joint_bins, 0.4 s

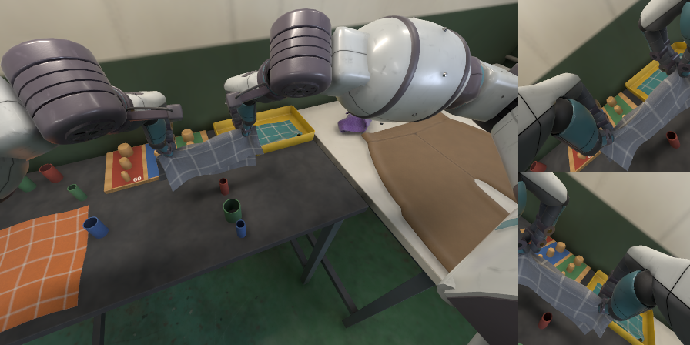R joints 93 68 -56 141 48 -87 68, 602 -233 201, 14 0 -99, 99 -3 14, 0, tips 18 52 153, 27 66 155, 5 65 155. L joints 113 34 -79 127 47 -82 69, 640 -62 199, 13 -6 -99, -92 38 -14, 0, tips 24 -45 153, 29 -63 155, 7 -54 151. Torso joints 382. Head -32 49. Camera 219 -41 529, 56 -35 -75, -52 -85 0

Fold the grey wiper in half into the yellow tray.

119 158 133 122 131 163 113 0 128 128 128 128 128 128 128 128 128 130 104 123 114 116 123 139 0 128 128 128 128 128 128 128 128 128 129 128 128
